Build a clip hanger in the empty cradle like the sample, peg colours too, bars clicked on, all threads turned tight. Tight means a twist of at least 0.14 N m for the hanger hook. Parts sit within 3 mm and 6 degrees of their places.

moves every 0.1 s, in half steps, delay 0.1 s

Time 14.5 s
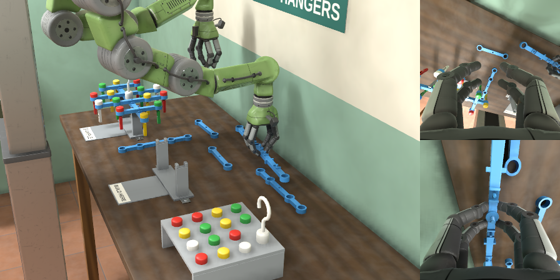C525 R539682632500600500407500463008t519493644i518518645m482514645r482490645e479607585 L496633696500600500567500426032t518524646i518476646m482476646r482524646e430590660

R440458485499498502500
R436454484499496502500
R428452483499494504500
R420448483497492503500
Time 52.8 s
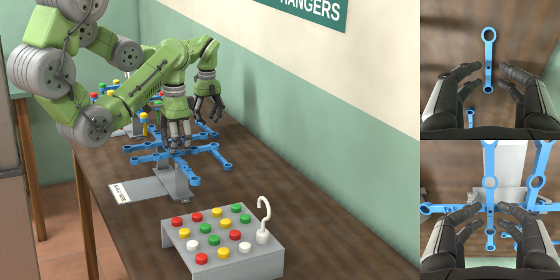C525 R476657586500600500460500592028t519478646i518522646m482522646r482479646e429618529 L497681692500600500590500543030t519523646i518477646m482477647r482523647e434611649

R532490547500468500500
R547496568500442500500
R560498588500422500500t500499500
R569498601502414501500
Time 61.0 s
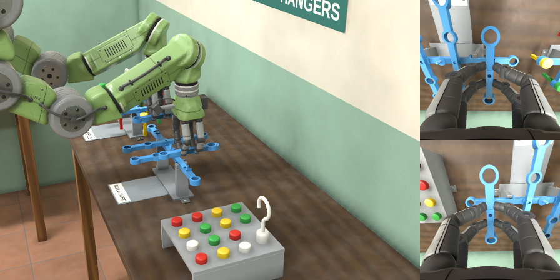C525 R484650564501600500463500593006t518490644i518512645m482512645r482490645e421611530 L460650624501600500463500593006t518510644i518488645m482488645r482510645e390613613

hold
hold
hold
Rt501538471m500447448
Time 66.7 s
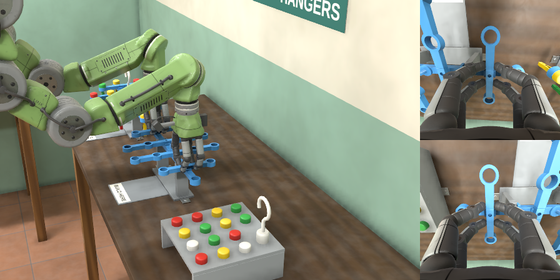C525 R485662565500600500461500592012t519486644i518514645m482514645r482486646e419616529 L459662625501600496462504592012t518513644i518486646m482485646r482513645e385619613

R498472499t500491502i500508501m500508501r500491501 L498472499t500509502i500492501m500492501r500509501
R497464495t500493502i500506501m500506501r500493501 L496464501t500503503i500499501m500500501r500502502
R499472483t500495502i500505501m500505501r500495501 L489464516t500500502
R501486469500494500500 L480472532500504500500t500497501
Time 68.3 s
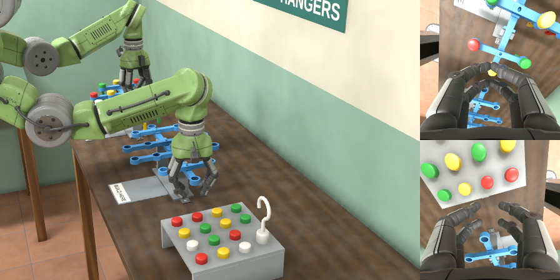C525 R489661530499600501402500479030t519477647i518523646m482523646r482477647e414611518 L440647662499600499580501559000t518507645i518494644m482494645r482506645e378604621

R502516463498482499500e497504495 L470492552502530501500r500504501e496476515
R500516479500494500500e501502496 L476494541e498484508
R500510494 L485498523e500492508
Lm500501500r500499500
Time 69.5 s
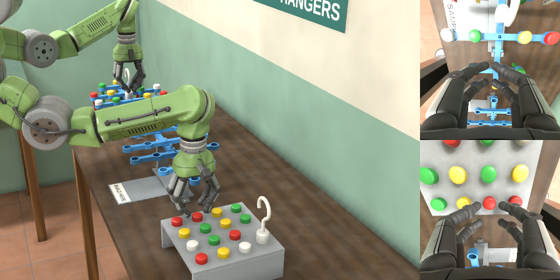C525 R490668522500600500408500462028t519478647i518522646m482522646r482478647e413612516 L434645673499600500592501538003t518509647i518491647m482490647r482510647e377600625

R498514499t500505500i500496500m500496500r500505500
Rt500502500i500501500m500496500r500505500 L498498499
Rt500499500m500496500
Rm500496500
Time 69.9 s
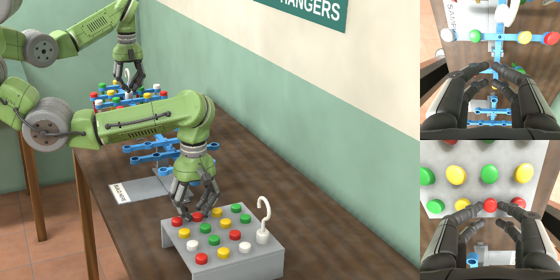C525 R490670523500600500408500462023t519482647i518521646m482517646r482484647e413613516 L434645673499600500592501538003t518509647i518491647m482490647r482510647e377600625

Rt500506498i500492498m500495498r500506497
R496500499t500511496i500485495m500488495r500513494
R496476499t500515495i500479493m500484493r500518492
R498448499r500513494
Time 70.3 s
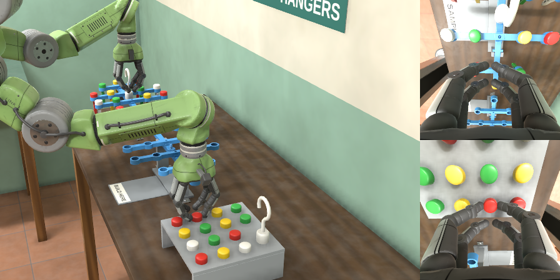C525 R490670523500600500408500462020t519483646i518519646m482509643r482493643e413613516 L434645673499600500592501538003t518509647i518491647m482490647r482510647e377600625

R499418498t500514495
R497408503
R497414524
R498430551
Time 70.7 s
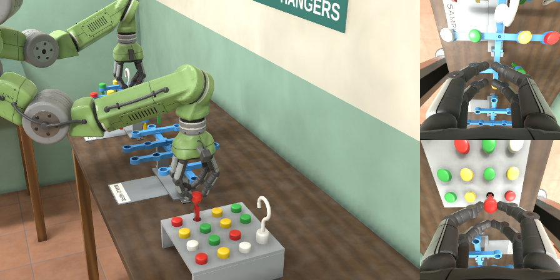C525 R490654523501600500408501462019t519484646i518519646m482507643r482495642e414608516 L434645673499600500592501538003t518509647i518491647m482490647r482510647e377600625

R498444587
R496456615t500509497i500486495m500497499r500503499
R495464634t500506498i500491497m500502501r500498501
R492470637t500508497i500489496m500500501r500500501
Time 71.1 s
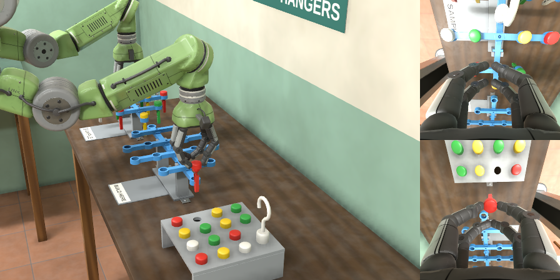C525 R489644542500600500408500462020t519483646i518519646m482508643r482495643e417603521 L434645673499600500592501538003t518509647i518491647m482490647r482510647e377600625

R488474636t499510497i500487496m500497499r500503499
R485476633t499511496i500485495m500494498r500505498
R482478634t500512495i500483493m500493496r500507496
R482480636t500513495i500481493m500492496r500508496
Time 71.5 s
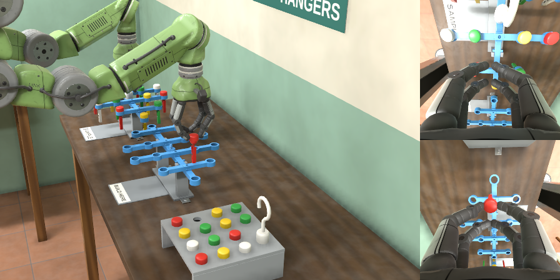C525 R487638570500600499408500462020t518483647i518519646m482508643r482495643e423599531 L434645673499600500592501538003t518509647i518491647m482490647r482510647e377600625

R478482635t500514494i500480492m500491495r500509495
R475484636r500509496
R471488635
R468490632
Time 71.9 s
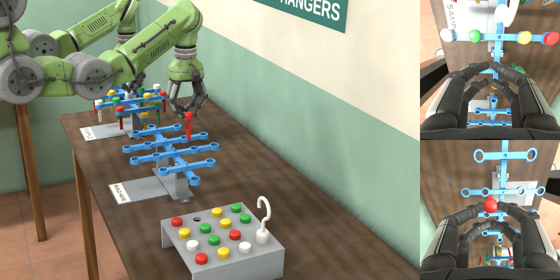C525 R483635598500600499408499462019t518484646i518519646m482507643r482495642e428595546 L434645673499600500592501538003t518509647i518491647m482490647r482510647e377600625

R464494631
R463498627
R465508613
R470518591
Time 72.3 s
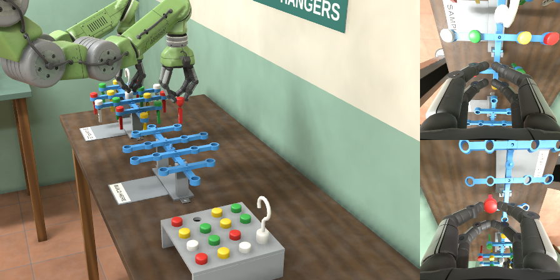C525 R476635625500600499408499462019t518484646i518519646m482507643r482495643e430590563 L434645674499600500592501538003t518509647i518491647m482490647r482510647e377600625

R481528557
R493530525
R499522502
Rt500511496i499483494m500495498r500506498
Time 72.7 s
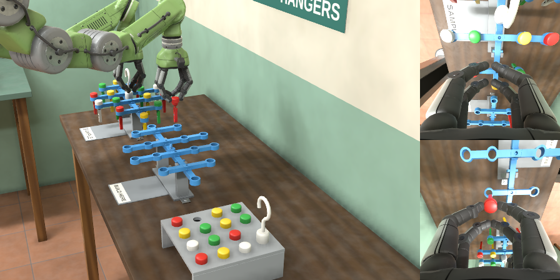C525 R472640636500600499408500462019t518484646i518519646m482507643r482495643e430588572 L434646674499600500592501538003t518509647i518491647m482490647r482510647e377600624

Rt500507497i499489496m500501500r500500501
Rt500505498i499491497m500502501r500498501
Ri499491497
Ri499491497
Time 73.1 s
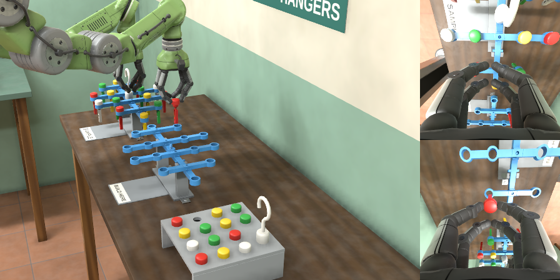C525 R472641636500600500408500462020t518483647i518519646m482509644r482494644e430588572 L434645673499600500592501538003t518509647i518491647m482490647r482510647e377600625

R499498498t500507498i499491497
hold
Ri499491498
Ri499491497
R499498496i499491497
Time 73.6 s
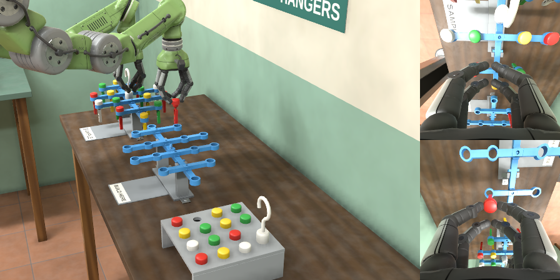C525 R472641636500600500408500462020t518483647i518519646m482509644r482493644e430589572 L434646674499600500592501538003t518509647i518491647m482490647r482510647e377600625

Ri498490497
R499498496i498491497
Ri498491497
Ri498491497
Ri498491497
Ri498491497
Ri498491497
Ri498491497
Ri498491497
Ri498491497
Ri498491497
Ri498491497
R499498496500504500500t501506498i498491497
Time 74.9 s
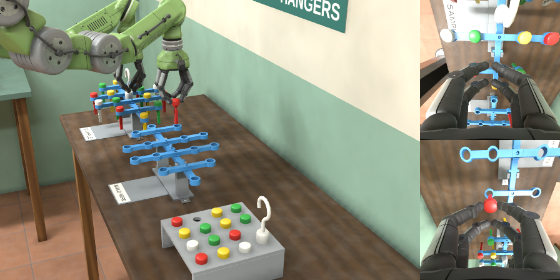C525 R473641636500600500408500462020t518483647i518519646m482509644r482493644e430589572 L434646674499600500592501538003t518509647i518491647m482490647r482510647e377600625

R502498494500508500500i498491497
R504504493500508500500i497491497
R502512494500506500500i497491497
R499526496i497491497
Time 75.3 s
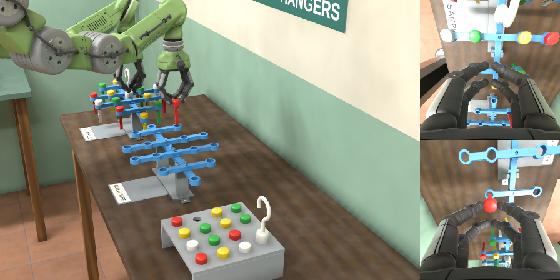C525 R473641635500600500406500466020t519483647i518519646m482509644r482493644e430589571 L434645674499600500592501538003t518509647i518491647m482490647r482510647e377600625

R499536498i497491497
R499544498i498491497
R499546498i498491497
R499542498i498491497
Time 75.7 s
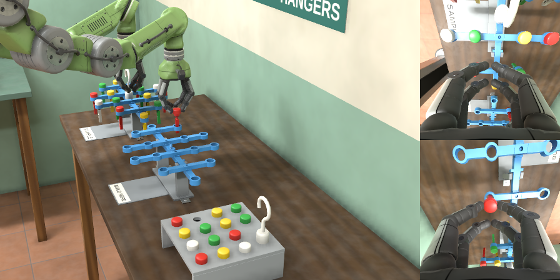C525 R473649635500600500406500467020t519483647i518519646m482509644r482493644e430591571 L434645674499600500592501538003t518509647i518491647m482490647r482510647e377600625

R499532498i498491497
R499522498i498491497
R499514498i498491497
R499508498t500503499i499495499
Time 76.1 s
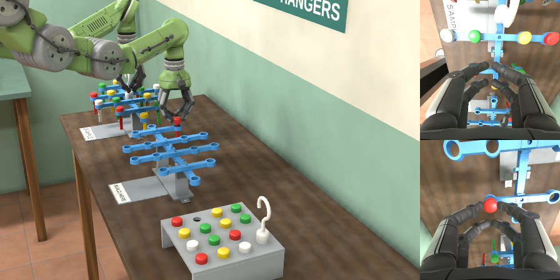C525 R473656636500600500406500467020t519483647i518519646m482509644r482493644e430592571 L434646674499600500592501538003t518509647i518491647m482490647r482510647e377600625

Rt500499500i500499500
Ri500501500m500501500r500499500
Rt500499500i500502500m500502500r500498500
Rt500498500i500502500m500503500r500497500
Rt500497500i500503500m500504500r500496500
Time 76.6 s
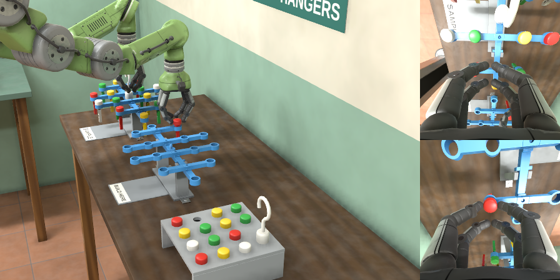C525 R473657636500600500406500467024t519481647i518521647m482510644r482493644e430593571 L434646673499600500592501538003t518509647i518491647m482490647r482510647e377600625

Rt500495500i500505500m500509502r500488502
Ri500503500m500510502r500488502
Rt499498500i500500499r500489502
Ri500499499m500505501
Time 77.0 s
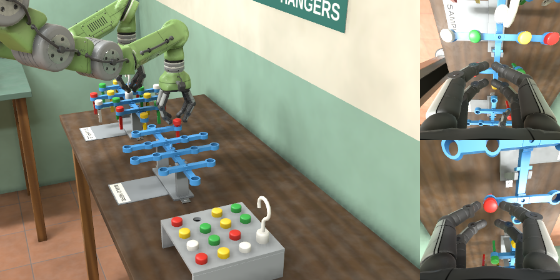C525 R473657636500600500406500467032t519477647i518525647m482518645r482483645e430593571 L434646674499600500592501538003t518509647i518491647m482490647r482510647e377600625

Ri500499500m500503501
Rr500498501
R499494496
R499486496m500501500
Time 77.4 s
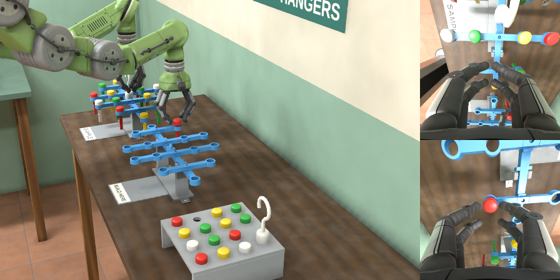C525 R473657636500600500406500467032t518476647i518524647m482523646r482477646e430593571 L434646674499600500592501538003t518509647i518491647m482490647r482510647e377600625

R498478493
R499474489
R504476470500508500500
R511482439500522500500
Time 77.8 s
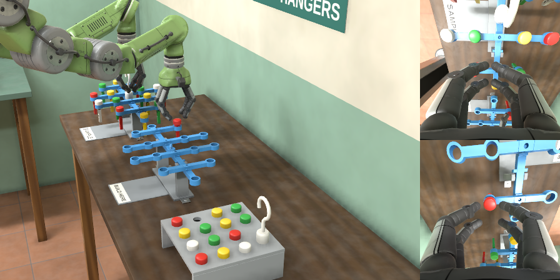C525 R474652635500600500406500467032t518476647i518524647m482523646r482476647e430593570 L434646674499600500592501538003t518509647i518491647m482490647r482510647e377600625

R519492404500538500500
R525498376500548500500
R528502360498554501500
R525504355498556501500
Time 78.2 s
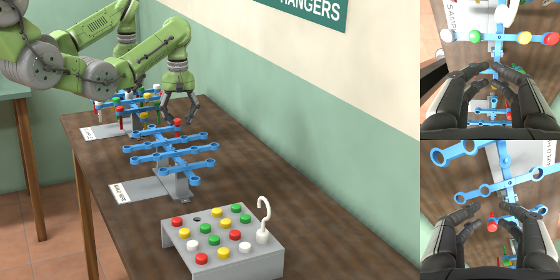C525 R478651615500600501400500493032t518476647i518524647m482523646r482476647e428601559 L434646673499600500592501538003t518509647i518491647m482490647r482510647e377600625

R523504357498556501500
R519508356498554499500
R515510354498554499500
R511514353498552501500
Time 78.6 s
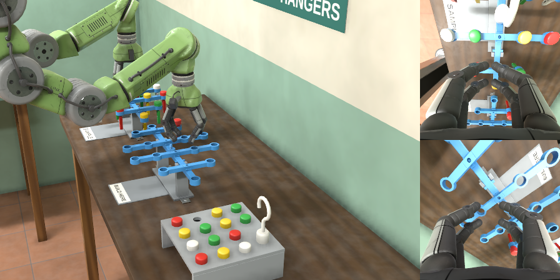C525 R482652586501600501405500531032t518476647i518524647m482523646r482476647e424610541 L434645673499600500592501538003t518509647i518491647m482490647r482510647e377600625

R509516353498552501500
R509518355498552501500
R505518354498552501500
R502520355498550501500
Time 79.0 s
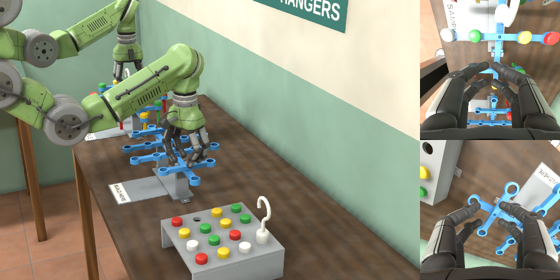C525 R484655557500600501422500563032t518476647i518524647m482523646r482476647e418615527 L434645673499600500592501538003t518509647i518491647m482490647r482510647e377600625

R498522356498550499500
R497524358498552499500
R495524372498548499500
R495522394498536501500
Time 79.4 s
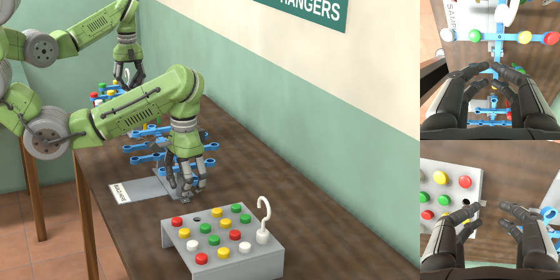C525 R484659528500600501449499586032t518476647i518524647m482523646r482476647e411618518 L434645673499600500592501538003t518509647i518491647m482490647r482510647e377600625

R497520424498522501500
R498520456498510499500
R499516481498504499500
hold
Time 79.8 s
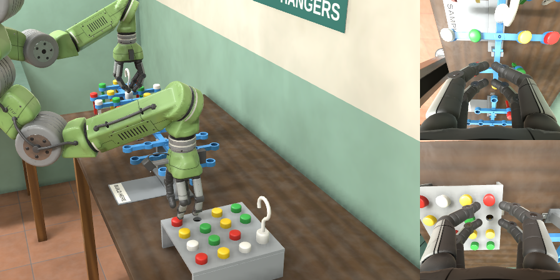C525 R484664515500600501462499592032t518476647i518524647m482523646r482476647e409620515 L434645673499600500592501538003t518509647i518491647m482490647r482510647e377600625

hold
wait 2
R498500499
hold
hold
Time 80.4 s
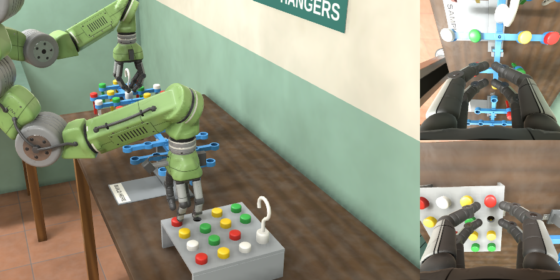C525 R484664515500600500462500593032t518476647i518524647m482523646r482476647e409621515 L434645673499600500592501538003t518509647i518491647m482490647r482510647e377600625

hold
hold
hold
R498500501
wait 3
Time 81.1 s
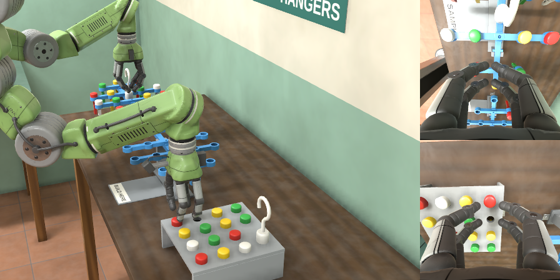C525 R484665515500600500462500593032t518476647i518524647m482523646r482476647e409621515 L434645673499600500592501538003t518509647i518491647m482490647r482510647e377600625

hold
R498498499
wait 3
R498514499
R500526500t500504500i500497500m500498500r500503500
R500530500t500506500i500495500m500496500r500506500
R498524499t500506500i500495500m500496500
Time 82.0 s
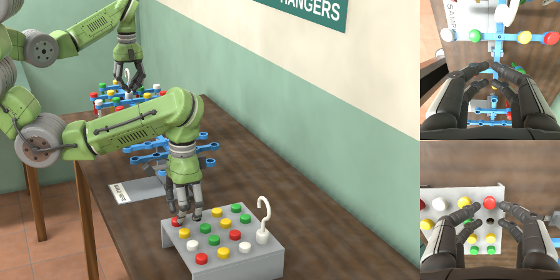C525 R484667515500600500462500593030t518477647i518523647m482523646r482477647e409622515 L434645673499600500592501538003t518509647i518491647m482490647r482510647e377600625

R498516501t500506500i500495500m500496500r500506500
R498504499t500501500i500499500m500496501r500505500
Rm500496500
Rt500502499i500499500m500498500r500501500
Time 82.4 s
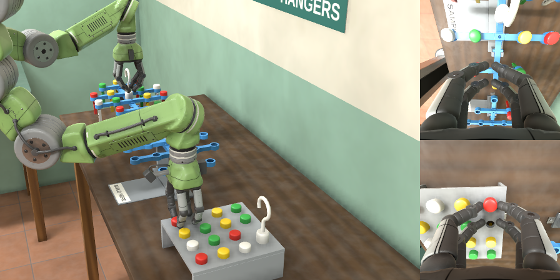C525 R484670515500600500462500592022t518482647i518520647m482518647r482484647e409622515 L434645673499600500592501538003t518509647i518491647m482490647r482510647e377600625

Rt500508497i500491497m500494497r500507497
R498500499t500513495i500484494m500487494r500514494
R498476499t500516493i500478491m500482492r500519491
R498444499t500515494i500479492m500487495r500513494
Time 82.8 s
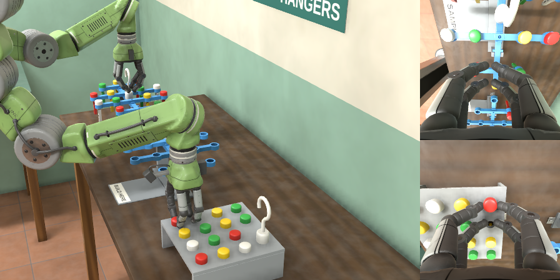C525 R484670515500600500462500592020t518483647i518519646m482512644r482491644e409622515 L434645673499600500592501538003t518509647i518491647m482490647r482510647e377600625

R498408501
R496390507t500513495i500481493m500494497r500507497
R494394534t500515494i500479492m500492496r500508496
R493416567
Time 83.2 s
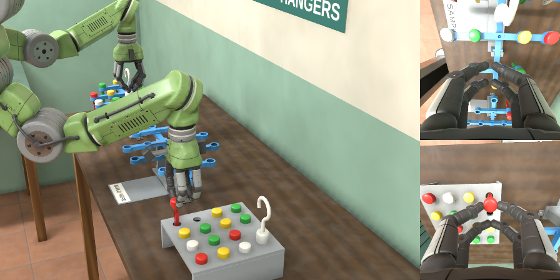C525 R484655516500600500462500593019t518483646i518519646m482507643r482495643e411617515 L434645673499600500592501538003t518509647i518491647m482490647r482510647e377600625

R489446603
R484468629
R473482638
R465484638
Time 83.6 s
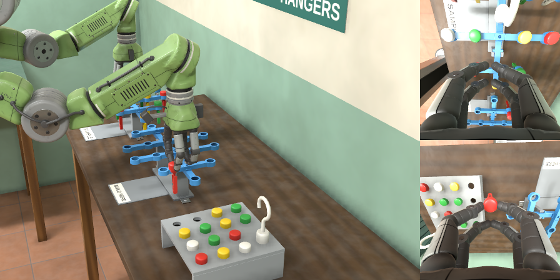C525 R482642535500600499462501593019t518484646i518519646m482507642r482495643e412608519 L434645673499600500592501538003t518509647i518491647m482490647r482510647e377600625

R453488634
R442488629
R429492623
R420494619
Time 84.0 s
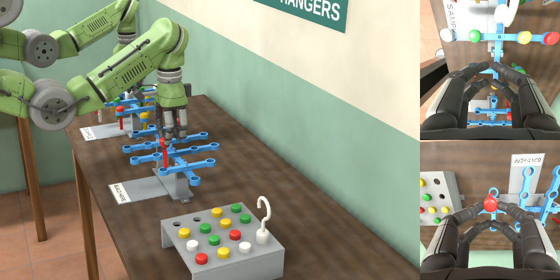C525 R474640562500600499462501593019t518484646i518519646m482507642r482495643e411605526 L434645673499600500592501538003t518509647i518491647m482490647r482510647e377600625

R410496611
R407498600
R414500583
R427502564
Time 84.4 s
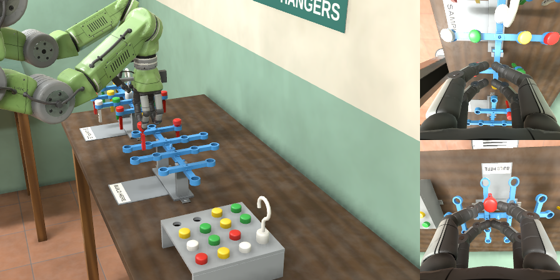C525 R457639585501600499462501592019t518484646i518519646m482507642r482495643e408604532 L434645673499600500592501538003t518509647i518491647m482490647r482510647e377600625

R450508542
R473512521
R490510507t500510497i500485495m500498500r500503499
Rt500506498i500490497m500503501r500498501
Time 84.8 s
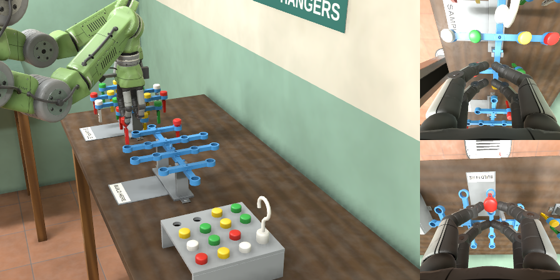C525 R446640595500600499462501593019t518484646i518519646m482507642r482495643e406605535 L434645674499600500592501538003t518509647i518491647m482490647r482510647e377600625

Rm500502501
Rt500507498
hold
hold
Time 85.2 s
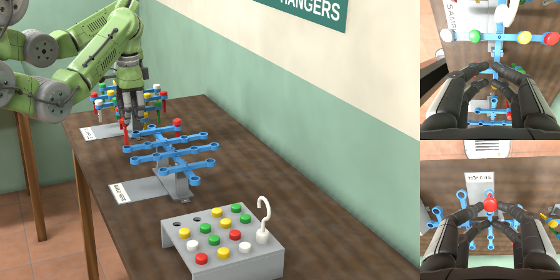C525 R445641596500600500462500593020t518483647i518519646m482509644r482494643e406606535 L434645673499600500592501538003t518509647i518491647m482490647r482510647e377600625

hold
hold
R499500496
hold
hold
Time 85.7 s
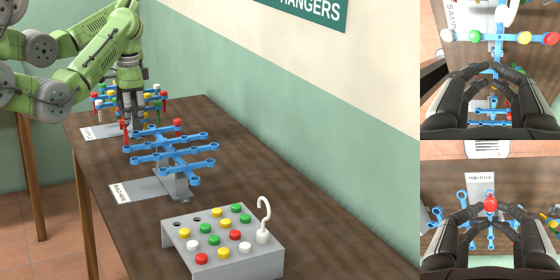C525 R446641595500600500462500593020t518483647i518519646m482509644r482493643e406606535 L434645673499600500592501538003t518509647i518491647m482490647r482510647e377600625

hold
R499498498
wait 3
R501510496
R504522495
R504534495e499516496
R501540498e496512493
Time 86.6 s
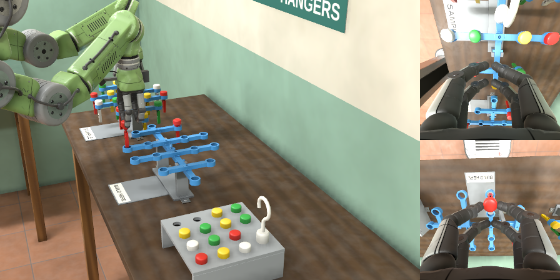C525 R446643595500600500462500593020t518483647i518519646m482509644r482493643e406608535 L434645673499600500592501538003t518509647i518491647m482490647r482510647e377600625

R498546499e496514493
R498546499
R499538498
R499528498
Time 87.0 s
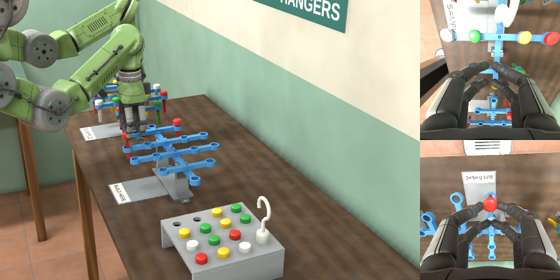C525 R446652595500600500462500592020t518483647i518519646m482509644r482493643e405611534 L434645673499600500592501538003t518509647i518491647m482490647r482510647e377600625

R499520498
R499512498t500506498i500492498
Rt500502499i500497499
R499500498t500499500i500501500m500501500
